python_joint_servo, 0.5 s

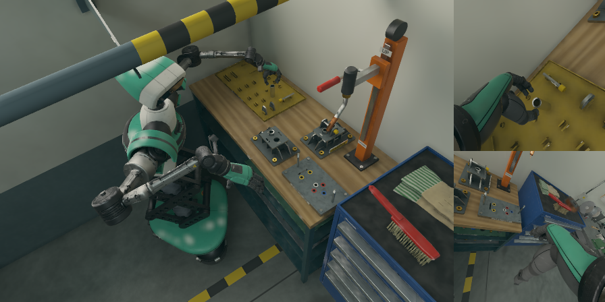R joints 53 113 -21 128 100 -64 30, 420 -355 278, 0 0 -100, 100 0 0, 96, tips 15 -12 123, 21 106 124, 4 106 125, -13 107 122, -28 104 102. L joints 72 76 -59 97 61 -63 39, 577 434 109, 0 0 -100, -96 -27 0, 40, tips 15 -19 124, 24 -75 126, 6 -74 125, -10 -40 66, -22 -39 60. Torso joints 191. Base. Camera 503 -985 1217, -12 64 -76, 99 1 -15
right.servo_j([0.922, 1.976, -0.369, 2.231, 1.746, -1.116, 0.527])
right.gripper.move(0.096)
right.move_thumb(0.015, -0.012, 0.123)
right.move_index(0.021, 0.106, 0.124)
right.move_middle(0.004, 0.106, 0.125)
right.move_ring(-0.013, 0.107, 0.122)
right.move_little(-0.028, 0.104, 0.102)
left.servo_j([1.248, 1.333, -1.033, 1.698, 1.068, -1.102, 0.689])
left.gripper.move(0.040)
left.move_thumb(0.015, -0.019, 0.124)
left.move_index(0.024, -0.075, 0.126)
left.move_middle(0.006, -0.074, 0.125)
left.move_ring(-0.010, -0.040, 0.066)
left.move_little(-0.022, -0.039, 0.060)
torso.move(0.191)
base.move(0.000, 0.000, 0.000)

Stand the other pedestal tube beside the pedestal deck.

right.servo_j([0.924, 1.977, -0.368, 2.230, 1.748, -1.117, 0.526])
left.servo_j([1.237, 1.332, -1.095, 1.693, 1.034, -1.040, 0.734])
left.gripper.move(0.030)
left.move_thumb(0.015, -0.024, 0.124)
left.move_index(0.024, -0.068, 0.126)
left.move_middle(0.006, -0.069, 0.125)
left.move_little(-0.021, -0.039, 0.060)
